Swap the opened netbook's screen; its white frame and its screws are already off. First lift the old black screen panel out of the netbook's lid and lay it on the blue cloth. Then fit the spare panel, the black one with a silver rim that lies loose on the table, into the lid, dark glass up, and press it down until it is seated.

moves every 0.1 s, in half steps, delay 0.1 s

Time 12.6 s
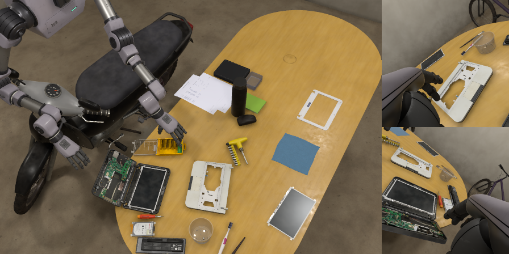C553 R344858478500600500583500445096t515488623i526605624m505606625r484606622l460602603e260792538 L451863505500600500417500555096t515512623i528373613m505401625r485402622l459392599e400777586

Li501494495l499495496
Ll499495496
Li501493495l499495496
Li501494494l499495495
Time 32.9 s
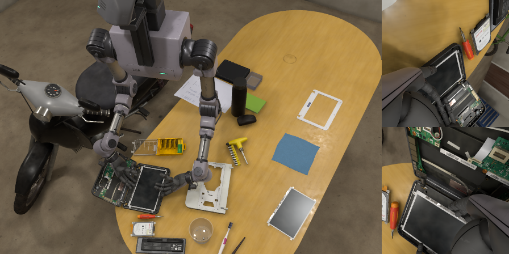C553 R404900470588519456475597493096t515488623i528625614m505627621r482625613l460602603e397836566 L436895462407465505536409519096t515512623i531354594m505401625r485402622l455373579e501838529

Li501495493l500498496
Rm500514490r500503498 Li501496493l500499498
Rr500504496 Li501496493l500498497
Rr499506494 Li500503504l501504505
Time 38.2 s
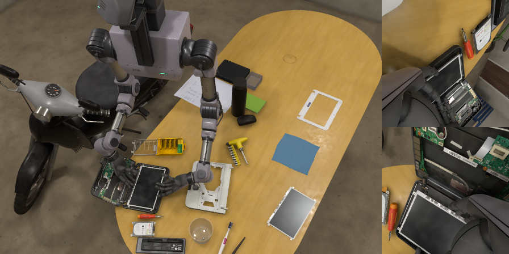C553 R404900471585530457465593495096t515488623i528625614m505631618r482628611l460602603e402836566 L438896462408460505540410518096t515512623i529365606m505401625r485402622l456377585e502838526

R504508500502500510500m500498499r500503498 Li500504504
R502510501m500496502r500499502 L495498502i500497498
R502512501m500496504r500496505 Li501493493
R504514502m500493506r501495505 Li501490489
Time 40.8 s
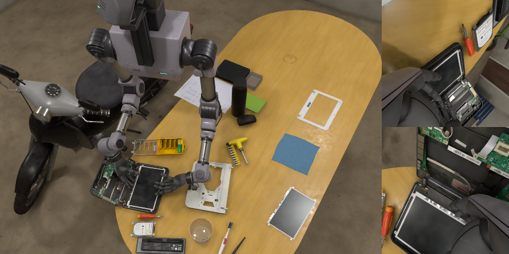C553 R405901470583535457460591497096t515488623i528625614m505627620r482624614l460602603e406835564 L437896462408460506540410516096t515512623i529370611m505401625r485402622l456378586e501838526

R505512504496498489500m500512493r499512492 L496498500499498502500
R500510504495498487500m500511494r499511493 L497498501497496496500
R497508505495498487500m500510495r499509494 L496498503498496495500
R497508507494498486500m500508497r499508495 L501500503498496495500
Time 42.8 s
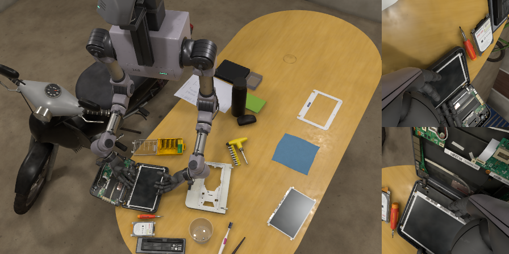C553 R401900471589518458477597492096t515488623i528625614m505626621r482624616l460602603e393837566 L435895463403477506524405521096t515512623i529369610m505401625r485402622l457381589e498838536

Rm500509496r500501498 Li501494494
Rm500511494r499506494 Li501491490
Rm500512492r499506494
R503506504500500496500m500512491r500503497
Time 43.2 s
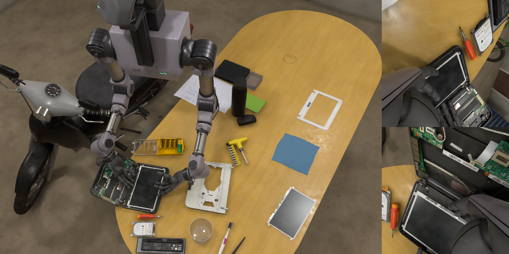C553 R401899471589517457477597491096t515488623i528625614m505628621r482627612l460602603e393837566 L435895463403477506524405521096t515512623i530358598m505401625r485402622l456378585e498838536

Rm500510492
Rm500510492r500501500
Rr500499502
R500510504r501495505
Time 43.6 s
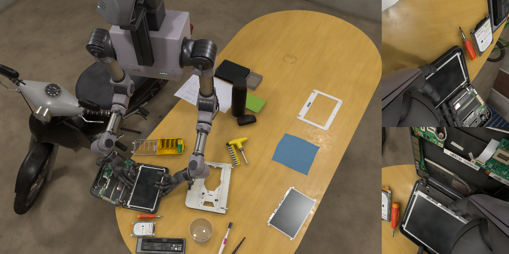C553 R402899471589517457477597492096t515488623i528625614m505628619r482627612l460602603e393837566 L435895463403477506524405521096t515512623i530357597m505401625r485402622l456378585e498838536

hold
Rm500511493r501495504
Rm500511494r500496502 Li500499499
Rr500498500 Li500499500
Rm500511494r500503496 Li500499500
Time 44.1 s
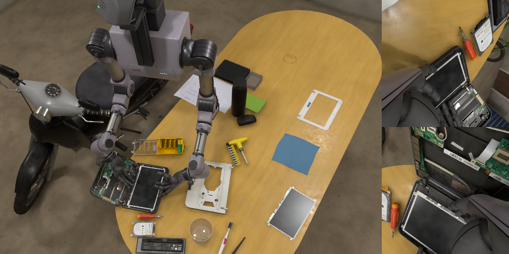C553 R401899471589517457477597492096t515488623i528625614m505627621r482624615l460602603e393837566 L435895463403477506524405521096t515512623i530356597m505401625r485402622l456378585e498838536

R505508504500498500500m500512493r499505495 L502504501499500497500
R507508503501498503500m500512492 L500508500
R507508503500500504500m500513491r500501500 L499510502i500499498
R507508503502500505500r500501501 L499510502501498498500i501495493
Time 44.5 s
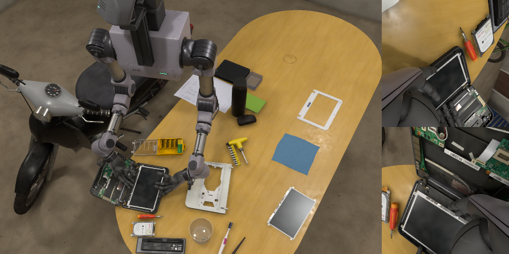C553 R402900470588521458474596492096t515488623i528625614m505628620r482626612l460602603e395837566 L434896463403478506523405522096t515512623i530357598m505401625r485402622l456378585e498838536

R509508504502500505500r500498503 L501512503
R507508503502500505500m500513491 L501512503499500497500i501495493l500499499
R507508503r500500501 L498510504i501495493l500498498
R507508503r500501500 L496510505i501495493l499496495
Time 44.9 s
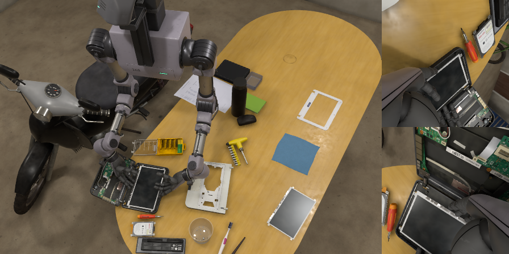C553 R403900470587526458469595494096t515488623i528625614m505628620r482625615l460602603e399836565 L434897463402479505521405523096t515512623i530360601m505401625r485402622l456380587e497838536

Rr500502498 L493508505i501495493l499494493
R507508503498500495500r500504495 L494508508i501495493l498493491
R509508504r499506494 L492508507503502504500l498493490
R509510504m500512493r499506494 L491508509l499495492
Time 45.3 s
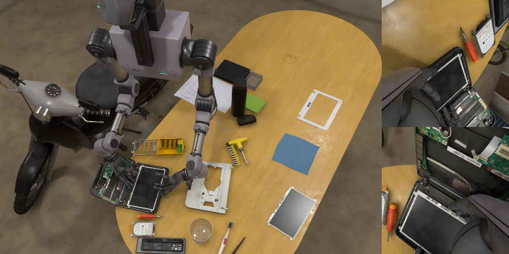C553 R404900470587526458468595493096t515488623i528625614m505629619r482626612l460602603e400836565 L433897463402480505520405522096t515512623i530359601m505401625r485402622l456378586e496837536

R510510503499498493500m500510494 L489510510l499496494
Rm500508496r500504498 L488510512i501495493
R512512503498500490500m500505498r500499503 L485510513i501495493l499496495
Rm500503500r501494506 L483510512502502510500
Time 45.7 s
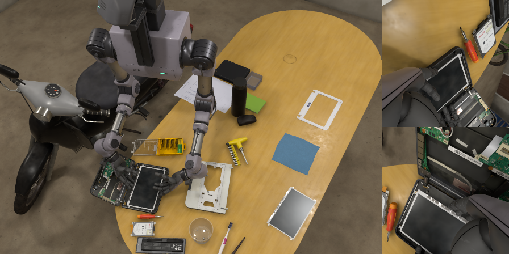C553 R404900470587527458468595494096t515488623i528625614m505629619r482626613l460602603e400836565 L432897463402482505518404523096t515512623i530360601m505401625r485402622l456379587e495837537

R513510504m500501501r501494506 L486508511504502515500
R513508504497498488500m500501501 L490508511505502518500
R514506502m500503500r500497502 L492506512504502520500
R514504502m500504499r500499499 L492506512504502520500l499496494
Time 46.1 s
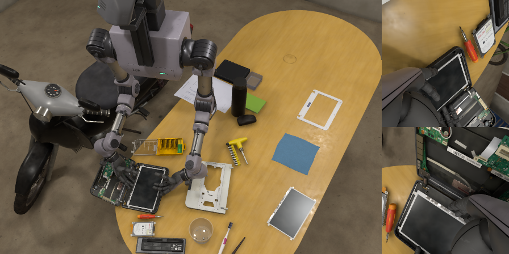C553 R403900470587527459468594494096t515488623i528625614m505627621r482624616l460602603e399836565 L432897463402480505521405522096t515512623i530359600m505401625r485402622l456378586e496838536

Rm500505497r499506494 L492506512504502520500i501495493
R514504502497500488500m500506496r499506494 L493506510504502520500i501495493
R514504502497500488500m500505496r499506494 L493504510506502520500
R512504503 L493504510506500520500i501495493
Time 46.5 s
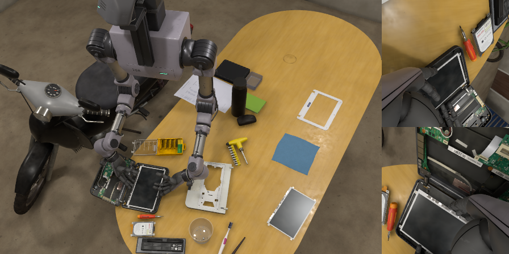C553 R404900470587526458469595493096t515488623i528625614m505630618r482628611l460602603e399836565 L433897463404474505526406522096t515512623i530358599m505401625r485402622l456378585e498838534

R510504503m500501499r500502499 L493504510507500519500
R509504504m500498502r500497504 L493502510505502518500i501495493l499496494
R507504503498500490500m500494505r501494506 L493502510505502518500
R507502503m500493506r501494506 L493502510505500518500i501495493
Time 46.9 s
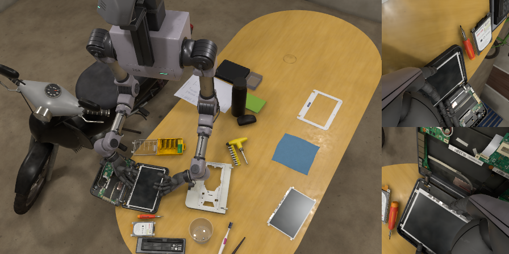C553 R404899470587525458470595493096t515488623i528625614m505631618r482628613l460602603e399836566 L435896462405468505532408521096t515512623i530356597m505401625r485402622l455376583e499838532

Rm500493506r501492506 Li501495493l499496494
R511502501498500490500m500490507r501491506 Li501495493
Rm500488506r501491505 L489504508i501495493l499496494
Rm500487505r500497500 Li501495493l499497494
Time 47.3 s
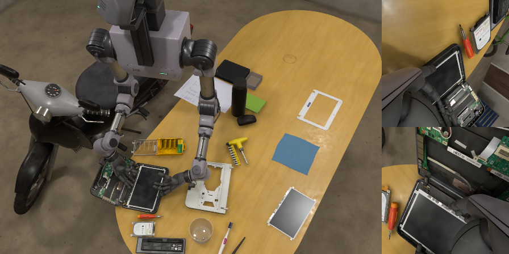C553 R403899470587525458470595493096t515488623i528625614m505629621r482623616l460602603e399836566 L435896462406467505534408520096t515512623i531354594m505401625r485402622l455374581e500838531

Rm500490504r500495502
Rm500486505r501492503 Li501496493l499497494
Rm500481507r501486506
Rr502484507
Rm500483507r501486506 L491506509504500511500
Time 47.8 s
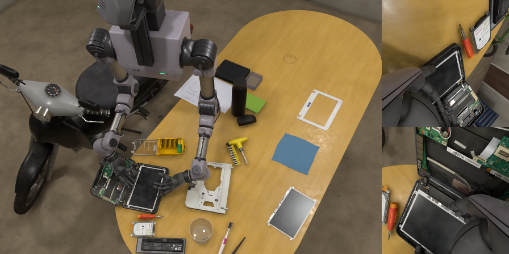C553 R403900471587525458469595493096t515488623i528625614m505627621r482622616l460602603e398836566 L434896462406467505534408520096t515512623i531354594m505401625r485402622l455374581e500838531

hold
Rr501489505
Rm500486505
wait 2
L493504510
R517496497 L493500510504500511500
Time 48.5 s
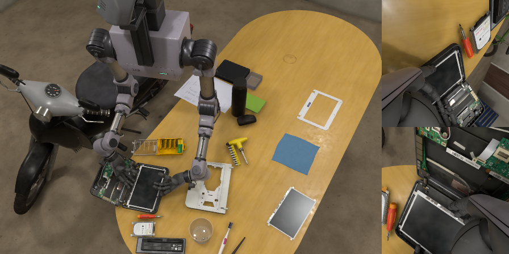C553 R403900471587525459469595493096t515488623i528625614m505625622r483620617l460602603e398836566 L434895462406466505534408520096t515512623i531354594m505401625r485402622l455374580e500838531

R517494497 L493498510
R517494497498502486500 L494496508504500511500i501495493l499497494
R517494497 L496496509504500511500i501496493
R517494497 L494494508504500511500i501496493
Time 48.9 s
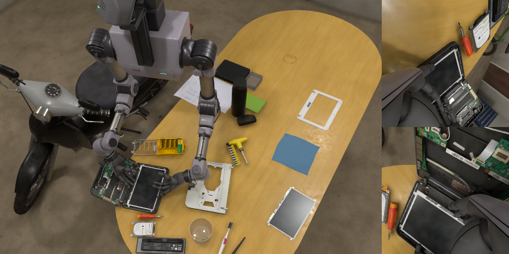C553 R403899471588524459471595493096t515488623i528625614m505624622r483619617l460602603e398836566 L434894463406465505535409520096t515512623i531351589m505401625r485402622l454372576e500838531

R517494497r500490504 L495494506i500501501l500500499
R512494497m500487505r500492503 L495494506504500511500i499509512l500501502
R511492496497500488500m500487504r500494502 L495490506506500512500i498512515l501504506
R511488496m500487504r500495502 L494484504506500512500l501506510
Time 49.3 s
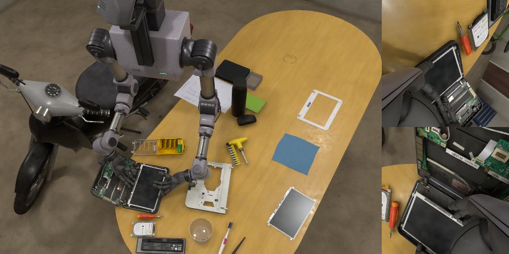C553 R403898471588523459472596493096t515488623i528625614m505621624r483616619l460602603e398836566 L435893463407464505536409520096t515512623i531350587m505401625r485402622l454371575e501838532

R511486496495500487500m500486504r499495502 L491482505505500513500i498512515l502509513
R511488496496502485500r499496502 L489482504i498512514l502510513
R511488496496502485500r499496502 L489480504505500513500l502510513
R512488497496500485500m501485504r499496502 L487480505506500516500i499511512l502510512
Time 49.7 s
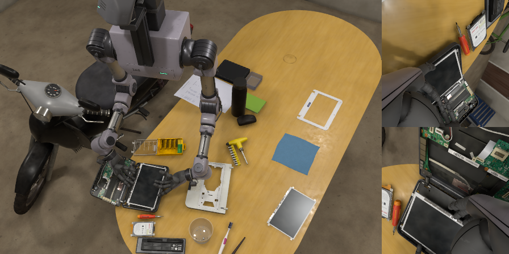C553 R402895471589520458475596493096t515488623i528625614m505622623r483617618l460602603e396836567 L436890463407464505536409520096t515512623i530355595m505401625r485402622l455375582e502838534

R513488495496500485500m501485505r499495502 L487480505l503511512
R513488495496502485500m500482505r501490504 L487482505506500516500i499507509l502508510
R515490496 L485486504i499505507l502507508
Rr501490504 Ll501505505
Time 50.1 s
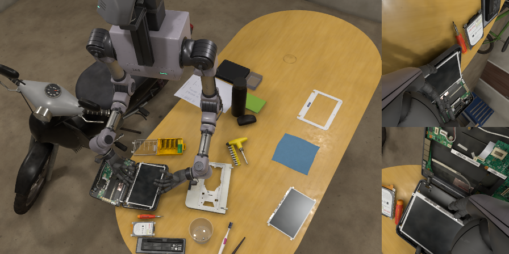C553 R401893471589519458476597493096t515488623i528625614m505621623r483616619l460602603e394836568 L437888463407463504537409519096t515512623i530357598m505401625r485402622l456377585e503837535

R519496493495500487500m500483505 Ll500501501
L485492504i500499499l500500499
Li501495493
Li501495493l501503503
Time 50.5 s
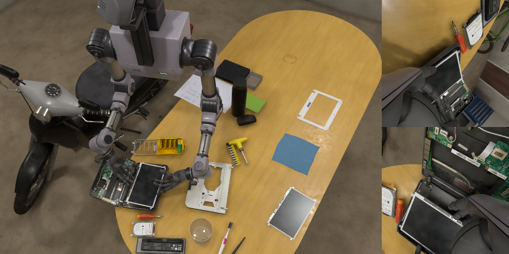C553 R401893471589518459477597492096t515488623i528625614m505619624r483614620l460602603e394836568 L436888463407462504538409519096t515512623i531353593m505401625r485402622l455373578e503837535

Rr500494502 Li501496493l502509511
Rm500486504r500496501 Li501496493
Rm500485504r500497501 Li500498496l502510513
Rm500484504r500498501 Li500498497
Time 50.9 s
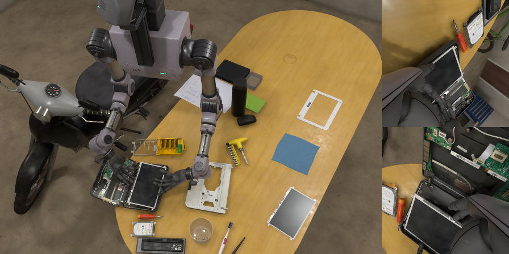C553 R402893471590517459477597491096t515488623i528625614m505617625r483611620l460602603e394836568 L436888463408462505538409518096t515512623i531350587m505401625r485402622l454372576e503837534

Rr500499501 Li500500501
Rm500483504 Li500502503
R514490498r500500501 L487482500i499506508
R513478495m500482504 L487466498504498515500i499511514
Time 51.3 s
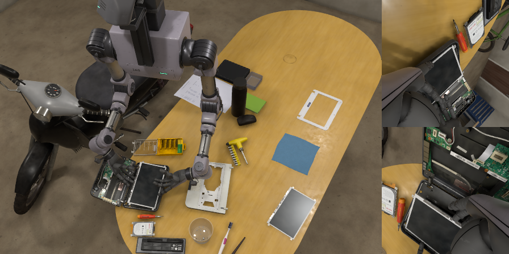C553 R401892471590517459477597492096t515488623i528625614m505616626r483611620l460602603e393836568 L437887463408462505538409518096t515512623i531351588m505401625r485402622l454373578e503837535

R511466492 L489452495i498512515l502510513
R510460489m500481504r500496501 L492444494504498515500i498512514l502510512
R510452485 L492438489503498517500i498513514l502511512
R508444479m500483504 L490432484505498518500i498514513l503511511
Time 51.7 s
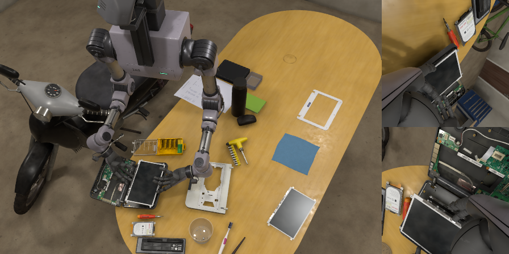C553 R401884470589517459478597492096t515488623i528625614m505611627r484609621l460602603e393836569 L437877461408461504539410519096t515512623i531355595m505401625r485402622l456381588e505837538

R501442465m500489503r500499500 L486434473i498513513l501503504
R499442451m500488503r500499500 L484436464505502513500l499495496
R498444439 L481440451i499511511l498493493
R498448435 L480446444
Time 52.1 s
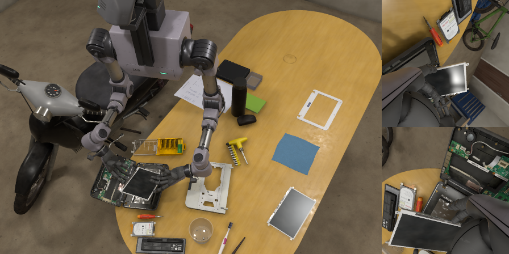C553 R398873462589516458478597492096t515488623i528625614m505610627r484607621l460602603e391837562 L436865453409458503541411520096t515512623i530357597m505401625r485402622l456380589e505837535

R498450430 L478446440i499509510l499498497
R496450429 L476448440i499508509
R499454433m500488502 L478454445
R499456437 L478456449i499508508
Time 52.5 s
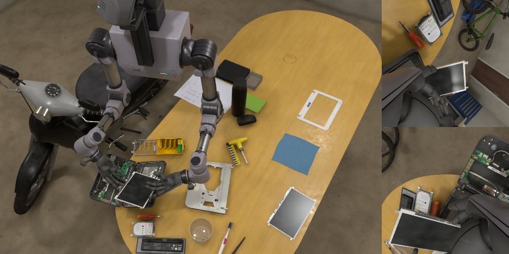C553 R396864449589516458479597492096t515488623i528625614m505609627r484607621l460602603e389838549 L433855439409458503542411520096t515512623i530356596m505401625r485402622l456378586e503838525

R500462445 L481460456i499505505
R502466454 L482466463i500503504
R504474464 L484474473i499506506
R504480469 L486478478i499508509
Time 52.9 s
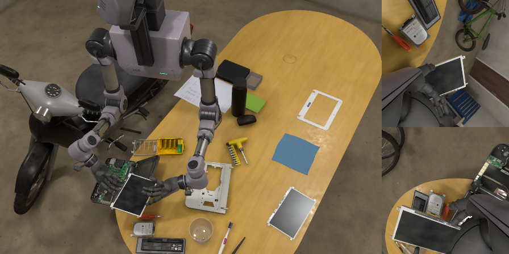C553 R394857439590515458480598492096t515488623i528625614m505604628r484607621l460602603e387837539 L431849430410457503542411519096t515512623i531351590m505401625r485402622l456378586e500837516

R503486479 L488484488i499508510
R507492490 L490490497i498512514
hold
hold
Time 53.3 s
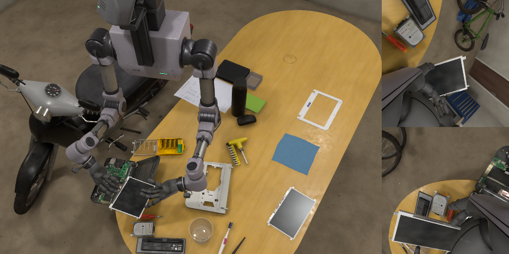C553 R394855437590515458480598492096t515488623i528625614m505604628r484607621l460602603e386837537 L431847428409458503542411519096t515512623i531352591m505401625r485402622l456378586e500837514

Li498513514
Li498513514
Li498513514
hold
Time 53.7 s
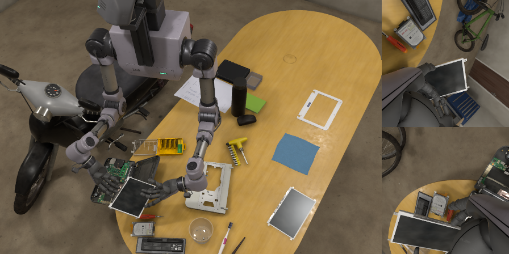C553 R393856437589516458479597492096t515488623i528625614m505604628r484607621l460602603e386837537 L431847428409458503542411519096t515512623i531354593m505401625r485402622l456378586e500837515

R510492494 L491490505
R512478494e502484501 L491478505e496482494
R511462496e504466502 L489462504i499511512e496464494
R509452495e504456502 L489448504e495456496
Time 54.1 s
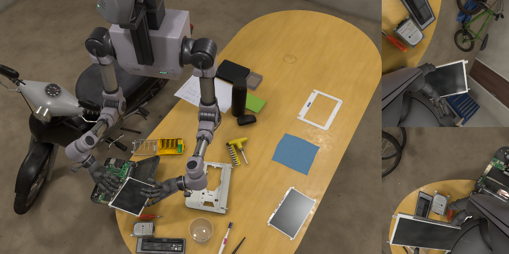C553 R393851437589516458479597492096t515488623i528625614m505605628r484607621l460602603e386833536 L431843428409458503542411519096t515512623i531354593m505401625r485402622l456378586e500833515

R510446494e503458499 L490444506i499510511e497458496
R512448494e503460499 L490448506i499511512e497458496
R512454494e504460502 L491454505e498458495
R511458496e501460503 L491456505i498512513e496458494
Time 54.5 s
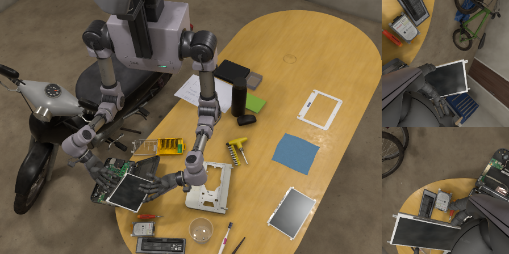C553 R393841437589516458479597492096t515488623i528625614m505605627r484607621l460602603e386824536 L431833428409458503542411520096t515512623i531354593m505401625r485402622l456378586e500824515

R511458496e501460503 L491456505i498513514e498458495
R511456496e502458501 L491454505i498513514e496458494
R512458494e502458501 L488456506i498513514e496458494
R512468494e503460504 L488466506e496458494
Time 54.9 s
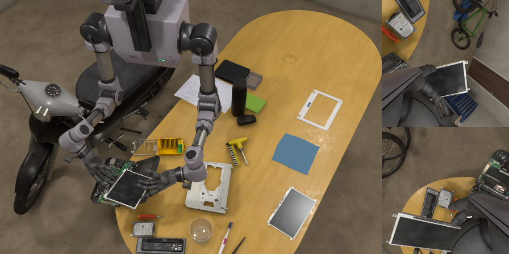C553 R393832437589516458479597492096t515488623i528625614m505605627r484607621l460602603e386815536 L431824428409458503542411520096t515512623i530355595m505401625r485402622l456378586e500815515

Re503476504 L490482506i499511511e496474494
R511496496 Li499508508
Li499506506
Li499507507
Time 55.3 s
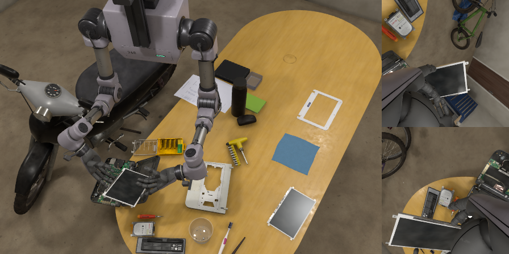C553 R393831437589516458479597492096t515488623i528625614m505605627r484607621l460602603e386812537 L431822428409458503542411519096t515512623i531354593m505401625r485402622l456378586e500812515

Li499510510
Li498513514
Li498513514
hold
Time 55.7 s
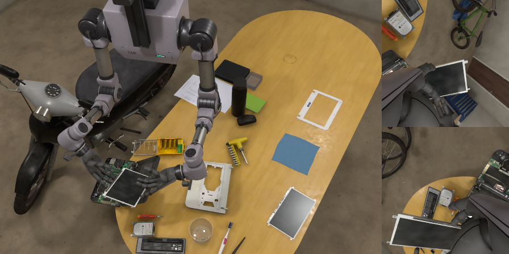C553 R393831437589516458479597492096t515488623i528625614m505605627r484607621l460602603e386812537 L431822428409458503542411519096t515512623i531354594m505401625r485402622l456378586e500812515

B498501506
Li498512513 B494504518
B489507531
L493496505i498513513 B484510544
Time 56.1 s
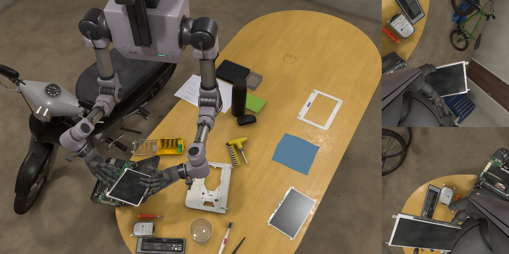C553 R400831437591516463479597491096t515488623i528625614m505605627r484607621l460602603e388812536 L439822430409458498541411522096t515512623i531355595m505401625r485402622l456378586e504812519

Li498513513 B479512555
B476514564
Li498513513 B474515569
B473515575
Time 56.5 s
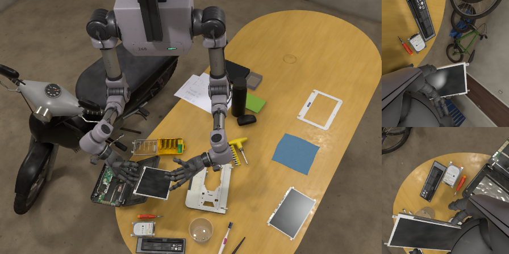C553 R429831439597516480481597488096t515488623i528625614m505606627r484607621l460602603e399812534 L468822439411458482536411529096t515512623i530356597m505401625r485402622l456378586e516812539

B472515576
Li499510510 B473515575
Li499508508 B474515572
R513496500 Li499506506 B476514565
